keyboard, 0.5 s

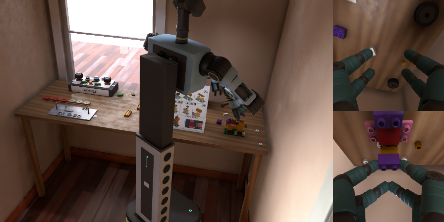R 512 975 1640, 52 84 -12, 21 0 98, 24, tips 19 -20 130, 19 21 131, -19 5 125, -19 -5 125. L 393 945 1910, 17 99 -1, -8 2 100, 47, tips 18 31 131, 19 -32 131, -19 -31 131, -19 30 131. Base. Camera 1904, 2 50 86, 100 -5 0

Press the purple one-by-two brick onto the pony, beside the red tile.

R> f2 i1 q1 l1 x14 L> x1
